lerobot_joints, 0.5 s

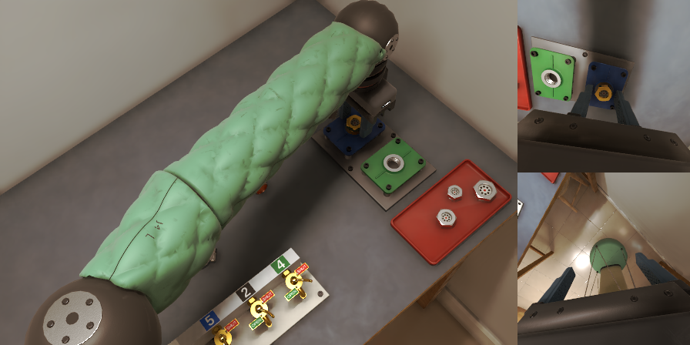R joints 160 13 -139 139 -37 39 -113, 443 -34 336, 0 0 -100, 0 -100 0, 110. L joints 80 34 -90 75 83 -82 -13, 934 209 54, 0 0 -100, 82 57 0, 40. Torso joints 652. Camera 448 323 810, 47 6 -88, -5 -99 -10
{"right_j1.pos": 160.5, "right_j2.pos": 12.7, "right_j3.pos": -139.5, "right_j4.pos": 139.1, "right_j5.pos": -36.9, "right_j6.pos": 39.2, "right_j7.pos": -113.1, "right_grip.pos": 100, "left_j1.pos": 80.1, "left_j2.pos": 33.7, "left_j3.pos": -90.2, "left_j4.pos": 75.3, "left_j5.pos": 83.3, "left_j6.pos": -82.1, "left_j7.pos": -12.9, "left_grip.pos": 36, "t1.pos": 652.3}

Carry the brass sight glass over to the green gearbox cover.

{"right_j1.pos": 160.5, "right_j2.pos": 12.7, "right_j3.pos": -139.5, "right_j4.pos": 139.1, "right_j5.pos": -36.9, "right_j6.pos": 39.2, "right_j7.pos": -113.1, "right_grip.pos": 100, "left_j1.pos": 81.4, "left_j2.pos": 33.8, "left_j3.pos": -92.6, "left_j4.pos": 75.6, "left_j5.pos": 84.2, "left_j6.pos": -80.8, "left_j7.pos": -77.1, "left_grip.pos": 36, "t1.pos": 652.3}
